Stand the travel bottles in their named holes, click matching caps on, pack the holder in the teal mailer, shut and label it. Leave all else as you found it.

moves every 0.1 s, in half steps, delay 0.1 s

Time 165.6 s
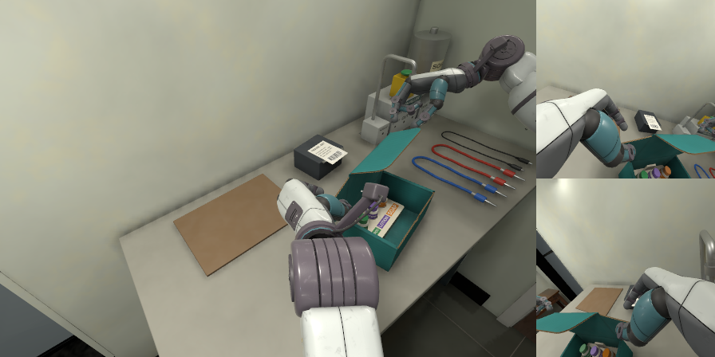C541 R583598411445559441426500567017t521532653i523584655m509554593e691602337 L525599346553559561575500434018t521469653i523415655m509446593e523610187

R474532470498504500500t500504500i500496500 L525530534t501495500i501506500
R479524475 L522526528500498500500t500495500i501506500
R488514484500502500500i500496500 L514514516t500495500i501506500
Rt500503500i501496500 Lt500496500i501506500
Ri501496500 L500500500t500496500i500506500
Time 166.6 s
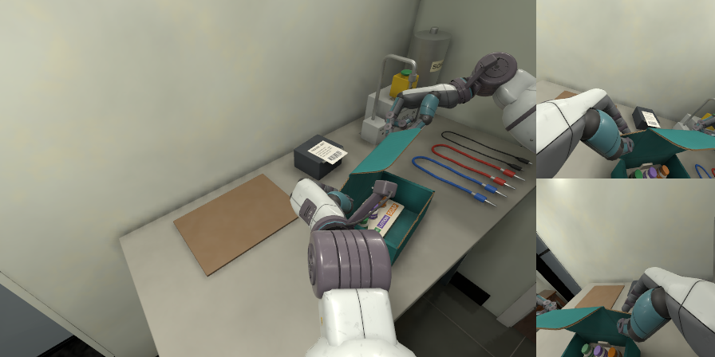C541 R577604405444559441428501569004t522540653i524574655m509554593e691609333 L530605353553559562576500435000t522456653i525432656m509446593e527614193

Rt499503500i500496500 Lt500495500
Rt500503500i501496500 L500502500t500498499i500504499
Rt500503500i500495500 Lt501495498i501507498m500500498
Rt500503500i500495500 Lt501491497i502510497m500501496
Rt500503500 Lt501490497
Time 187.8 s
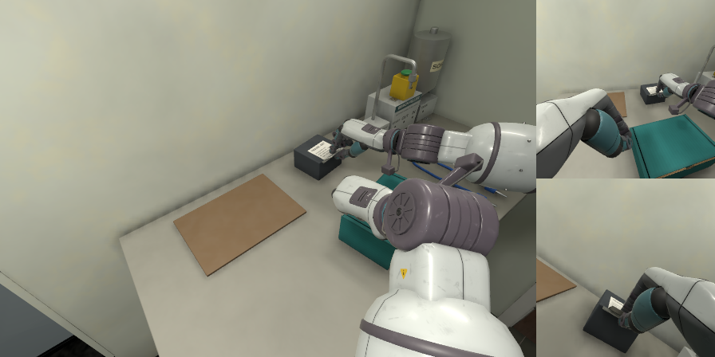C541 R544629424463583542445444562000t521548654i524568656m509554593e684597338 L544609343532588535573500432000t521453653i526438654m509446588e526611202

Rt501513495i503483494 Lt500497499m500500501
R500488498m500500496 Li500498500
R500468498m500500496 Lt500496498i500501499
R500446498m500500496e508470515 Lt500497499i500500499m500500499
R500436500m500500496e508464517
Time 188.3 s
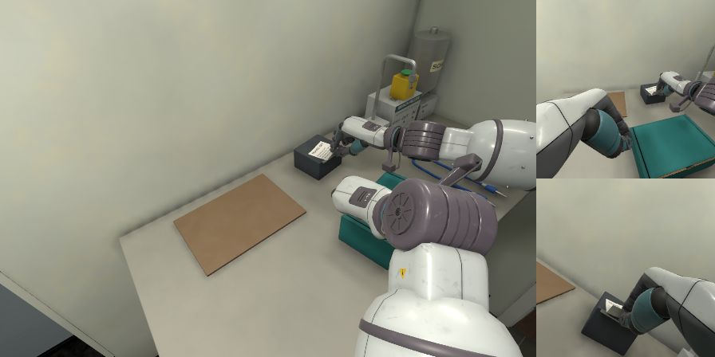C541 R544626424463583542445444562000t521551653i525565655m509554586e684596338 L544609343532588535573500432000t520453653i526438654m509446589e526611202

R500438500t502511496m500500496e506464515 Lm500500498
R500440500m500500496 Li500498500
R500438500
R503440496500498500500m500501497
R505448491500492500500
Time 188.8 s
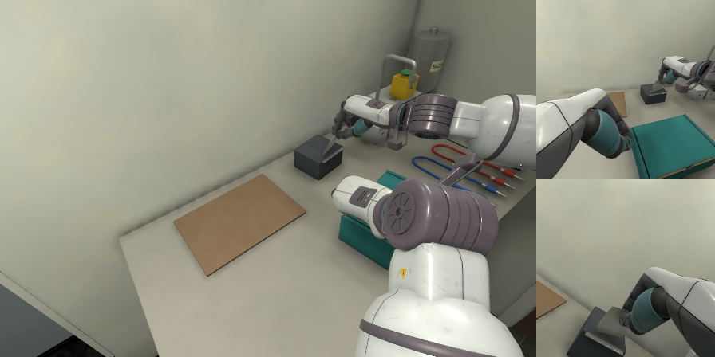C541 R544610424463583542445444562000t521550653i525565655m509554581e686588342 L544609343532588535573500432000t520454653i526438654m509446587e526610202

R511462481498484502500 Li500497501
R516478472495474503500
R522490463495468503500e563468523 Li500498500
R525498455495462503500
R525502453495460503500 Lm500500499
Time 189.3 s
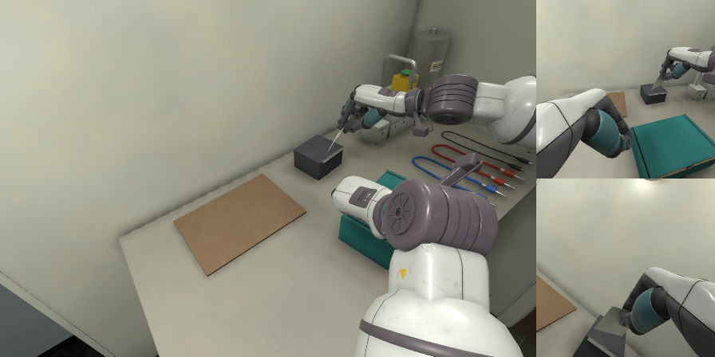C541 R547603417455583533435444551000t521550653i525565655m509555579e695582346 L544609343532588535573500432000t520452653i526436655m509446587e526611202

R523500457495464505500e554436520 Lt500498499i500498500
R519500464495470505500e540424520 Lm500500501
R517500470495474503500e528428516
R518504476494476501500e521448511 Lt501496499i500498500m500499500
R516502476496478501500e518476505 Lm500500499
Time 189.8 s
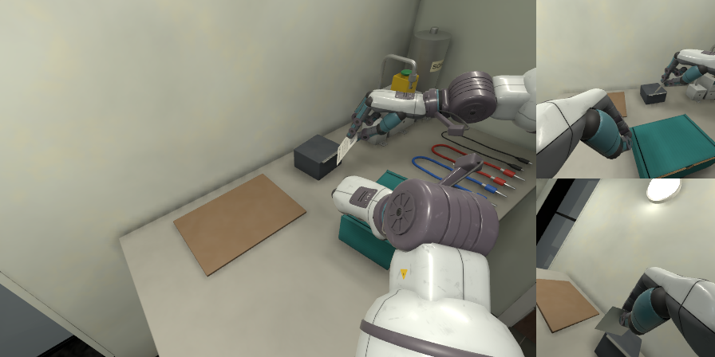C541 R551603406445582517425443534000t521550653i525565655m509555579e707568350 L544609343532588535573500432000t520453653i527438655m509446587e526610202

R513500478496480501500e514510500
R512500473496478501500e511546494 Lm500500499
R515504470495474503500 Lt500497499
R517500464495468505500 Li500497500
R522502459495464503500
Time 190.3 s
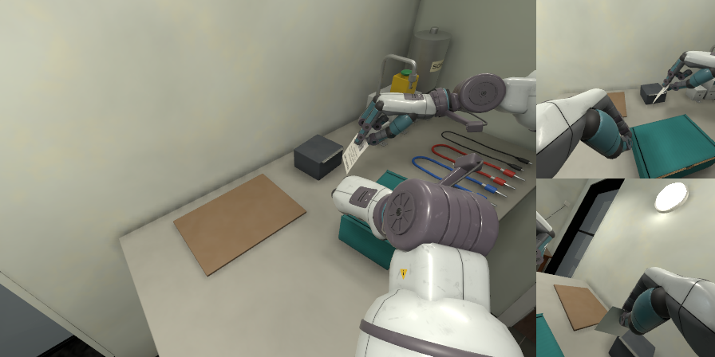C541 R554603399442581504421442520000t521550653i525565655m509555579e710572350 L544609343532588535573500432000t520453653i527438654m509445586e526611202

R523500455495460503500
R521500453495460505500
R519504452495460505500
R519504454495462503500e479522491
R519502454495462503500e475510494
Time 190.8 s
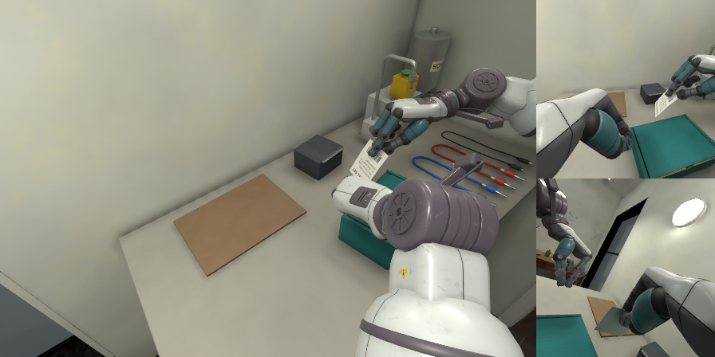C541 R560603387441579482421439495000t521550653i525565655m509555579e709587346 L544609343532588535573500432000t520453653i527438655m509445586e526611202

R519502454493460503500e470506496
R519504454493460503500
R519502456496460501500
R517500456496462501500
R514500462496468501500 Li500497500
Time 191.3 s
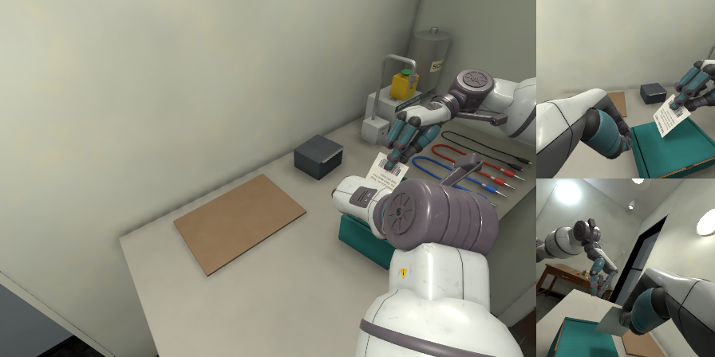C541 R565603375447576461428436472000t521550653i525565655m509555579e703590344 L544609343532588535573500432000t520453653i527438654m509445586e526611202

R511504469496476501500 Li500497500
R507502483498484500500 Li500497500
Rt503511496m500501499 Li500497500
Li500496500
Lt500498498
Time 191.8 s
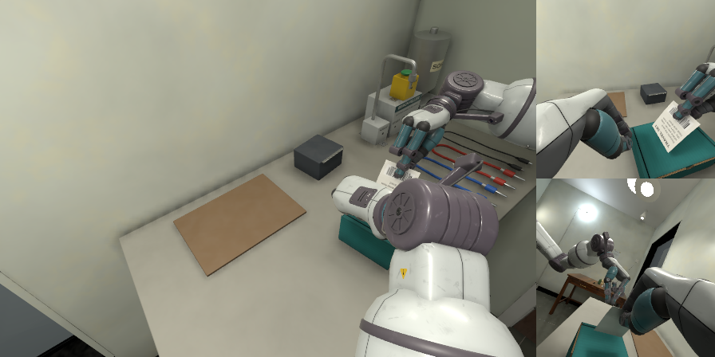C541 R567603369453574452434434463000t521550652i525565655m509556578e697590344 L544609343532588535573500432000t520453653i527438655m509445586e526611202

hold
hold
hold
R500516500 L508506511
R500532502 L517512523t500497500
R501544504e497512493 L529520537500502500500i500497500
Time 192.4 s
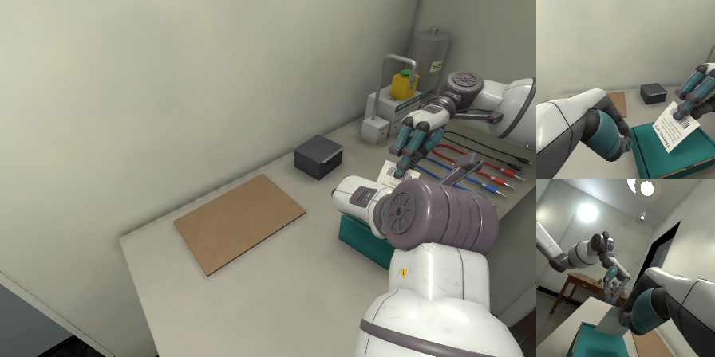C541 R567604369453574452434435463000t521550652i525565655m509556578e697590343 L545609343532588535573500432000t520454652i527438655m509445586e527611203

R503540508 L536524546
R510538512502500500500 L541528550500502500500
R516536514 L545532553500504500500
R518534517 L541528550
R516534516 L534528543
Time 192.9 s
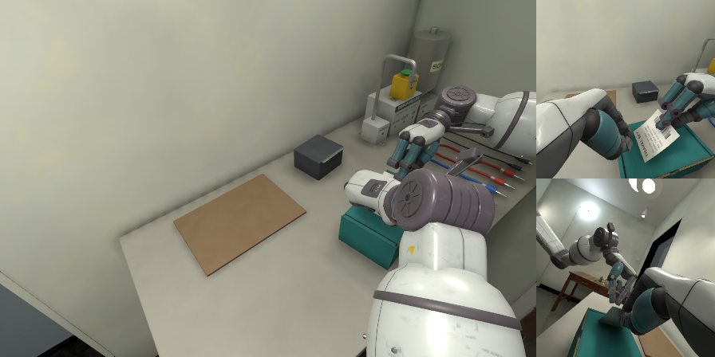C541 R569614371453574452434435463000t521550652i525565655m509556578e696593342 L554615354533588534572499431000t520454652i527438654m509445586e532614213

R514534514 L524530530e515508520
R510528512 L515530518
R505516507 L507526509
L506524503
L502514500
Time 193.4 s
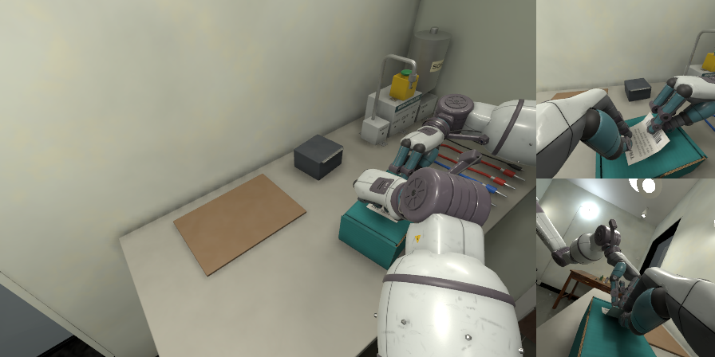C541 R572621374453574452434435463000t521550652i525565655m509556578e695595341 L560622361533588533572500430000t520454652i527438654m509445586e537617218

L502506500
hold
L500500500500502500500
hold
hold
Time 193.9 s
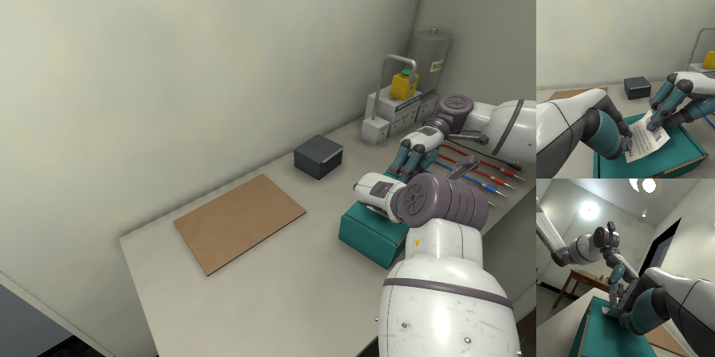C541 R572621375453575453434435463000t521550652i525565655m509556578e695595341 L560624362533588534571500430000t520454652i527438654m509445586e537618218

hold
L500502500
L500508500
L500512500
L500514500
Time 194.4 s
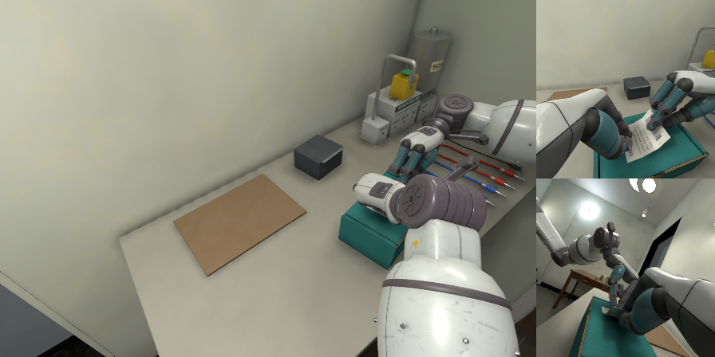C541 R572621374453575453434435463000t521550652i525565655m509556578e695595341 L560625362533588533571500430000t520454652i527438654m509445586e537618218

Rt503510497 L500516500t500496499i500498500
L500518500t500492498i500501499m500500498
L500500502t500491497i501503498m500500496
Lt500492497i501502498
Li501502498m500500496
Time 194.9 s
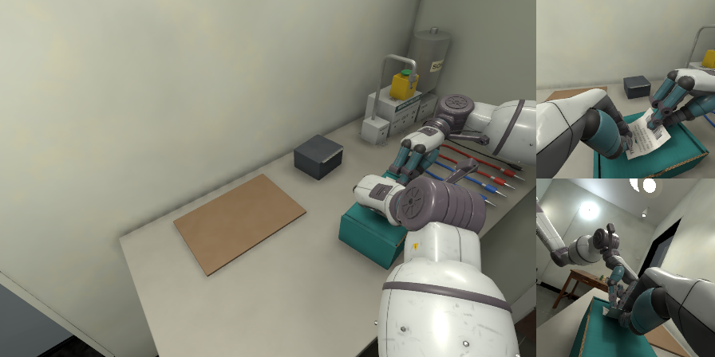C541 R572621374453575453434435463000t521550653i525565655m509556578e695595341 L560625361533588533571500430000t521452652i528439654m509445583e538618217

Lt500493497i500501498m500499497
Li500500499
Lm500499499
R498500500t502505498i501493497 L500502500t499502500i499497501m500500499
R496498497t501500500i500499500 L502506498m500500502
